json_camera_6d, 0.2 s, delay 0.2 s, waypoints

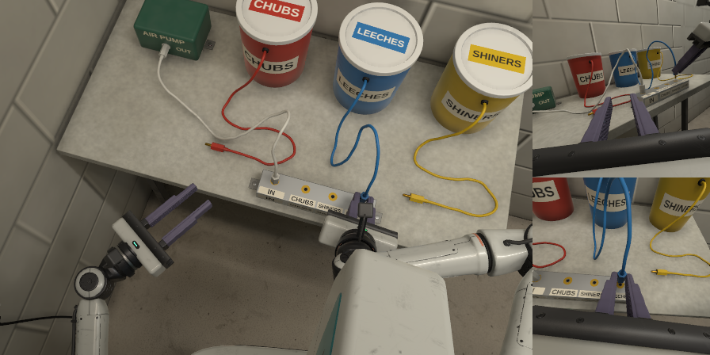R 193 49 1033, 22 -40 89, 94 32 -9, 16. L -138 42 1044, 74 -63 23, 67 70 -25, 36. Base. Camera 1065, 0 -35 -94
{"right": {"position": [0.193, 0.049, 1.033], "rotation": [0.247, -0.858, -0.450, 0.943, 0.320, -0.091], "gripper": 0.016}, "left": {"position": [-0.138, 0.042, 1.044], "rotation": [0.000, -0.339, -0.941, 0.669, 0.699, -0.252], "gripper": 0.036}, "base": [0.000, 0.000, 0.000]}

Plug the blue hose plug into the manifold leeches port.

{"right": {"position": [0.194, 0.051, 1.037], "rotation": [0.248, -0.858, -0.449, 0.943, 0.320, -0.091], "gripper": 0.000}, "left": {"position": [-0.137, 0.042, 1.044], "rotation": [0.000, -0.339, -0.941, 0.669, 0.699, -0.252], "gripper": 0.036}, "base": [0.000, 0.000, 0.000]}
